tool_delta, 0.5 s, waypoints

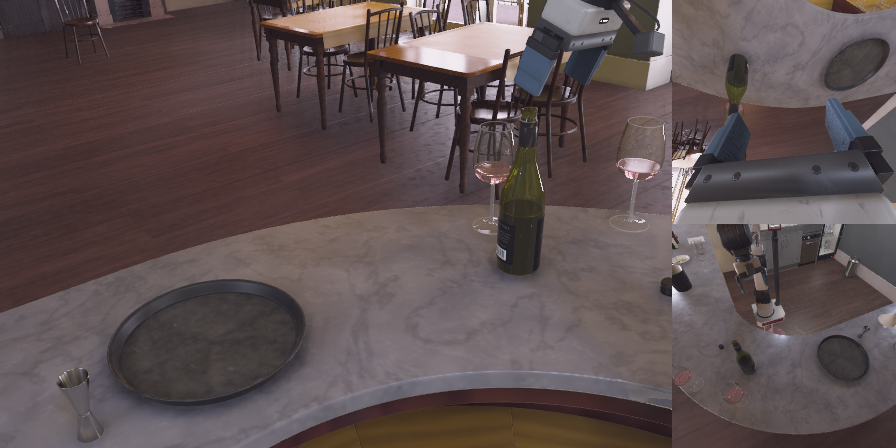R 267 229 817, -27 94 21, -79 -8 -61, 94. Camera 1709, -3 46 89, 100 6 0

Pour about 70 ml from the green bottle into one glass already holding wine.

R514422599492459490500
